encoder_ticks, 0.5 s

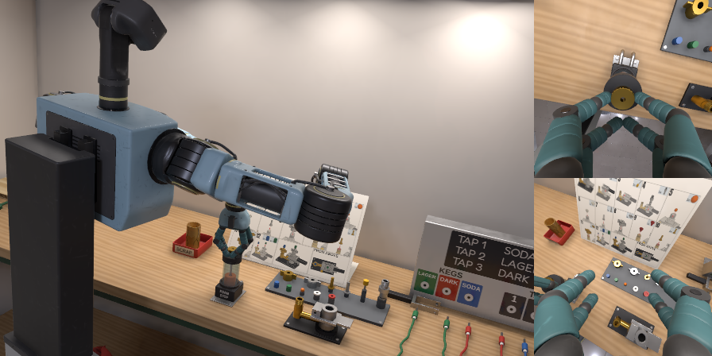R joints 57 79 -66 112 -90 45 -103, 522 -274 1135, 48 42 -77, 65 -76 0, 72, tips 19 -44 131, 19 44 131, -19 44 131, -19 -44 131. L joints 79 -4 -102 79 80 -77 -159, 393 -101 1015, 0 1 -100, 44 -90 0, 27, tips 19 21 131, 19 -22 131, -19 -8 127, -19 7 127. Torso joints 881. Base. Camera -719 -968 1730, 78 54 -33, 60 -79 11
2700,2949,1300,3321,1021,2565,880,72,19,-44,131,19,44,131,-19,44,131,-19,-44,131,2942,2008,887,2947,2961,1172,237,27,19,21,131,19,-22,131,-19,-8,127,-19,7,127,881,0,0,2048

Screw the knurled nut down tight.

2700,2950,1300,3322,1021,2565,880,72,19,-44,131,19,44,131,-19,44,131,-19,-45,131,2942,2007,887,2947,2962,1171,235,41,19,28,131,19,-29,131,-19,-28,131,-19,27,130,881,0,0,2048
